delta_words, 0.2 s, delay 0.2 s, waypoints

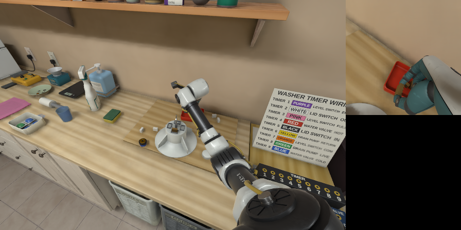R 73 517 665, -21 98 4, 23 1 97, 12, tips 15 27 124, 16 63 126, 7 44 65, -10 41 57, -21 41 53. Base. Head -35 40. Camera 1537, 0 65 76, 100 0 0

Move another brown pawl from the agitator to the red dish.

R right 12 down 42 away 67 tipaway 1 close 12t501511497i502489497m500501498r500500500l500500499 B500500500 E502501
